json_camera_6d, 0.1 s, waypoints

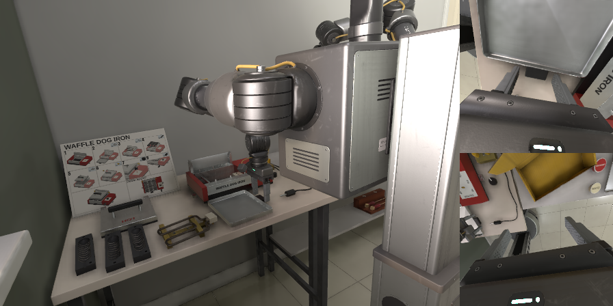R 396 -201 1082, 9 96 27, 87 -21 45, 110. L 118 158 964, 9 96 27, -45 -20 87, 66. Base. Camera 452, -9 -96 -27
{"right": {"position": [0.396, -0.201, 1.082], "rotation": [-0.493, -0.196, 0.848, 0.865, -0.211, 0.455], "gripper": 0.110}, "left": {"position": [0.118, 0.158, 0.964], "rotation": [-0.886, 0.204, -0.417, -0.455, -0.202, 0.867], "gripper": 0.066}, "base": [0.000, 0.000, 0.000]}

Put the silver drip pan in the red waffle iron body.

{"right": {"position": [0.396, -0.201, 1.082], "rotation": [-0.493, -0.196, 0.847, 0.865, -0.211, 0.455], "gripper": 0.110}, "left": {"position": [0.118, 0.165, 0.965], "rotation": [-0.879, 0.202, -0.433, -0.469, -0.197, 0.861], "gripper": 0.066}, "base": [0.000, 0.000, 0.000]}
